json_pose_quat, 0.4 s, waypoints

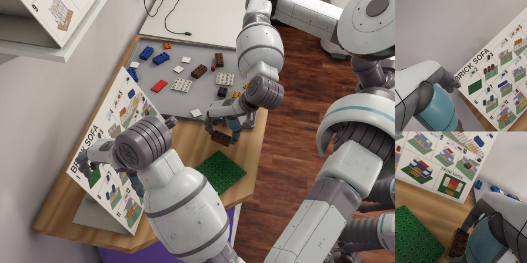R 505 178 77, -1 1 -100, 100 -2 -1, 38, tips 22 17 153, 21 96 154, 9 55 79. L 579 605 303, 0 0 -100, -100 0 0, 119, tips 21 14 152, 30 -130 154, 6 -130 154. Base. Camera 107 1063 1183, 32 -58 -75, -87 -49 1
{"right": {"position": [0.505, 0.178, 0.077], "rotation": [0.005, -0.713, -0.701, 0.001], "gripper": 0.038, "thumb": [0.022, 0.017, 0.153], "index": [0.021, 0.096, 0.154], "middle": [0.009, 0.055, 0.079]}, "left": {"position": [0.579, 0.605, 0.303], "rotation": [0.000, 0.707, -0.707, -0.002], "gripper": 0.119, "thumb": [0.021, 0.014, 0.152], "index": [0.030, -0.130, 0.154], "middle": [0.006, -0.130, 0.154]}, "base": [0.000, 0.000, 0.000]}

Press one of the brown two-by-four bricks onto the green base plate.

{"right": {"position": [0.483, 0.221, 0.068], "rotation": [0.005, -0.772, -0.636, 0.002], "gripper": 0.023, "thumb": [0.022, 0.027, 0.152], "index": [0.022, 0.087, 0.154]}, "left": {"rotation": [0.000, 0.707, -0.707, 0.000]}, "base": [0.000, 0.000, 0.001]}
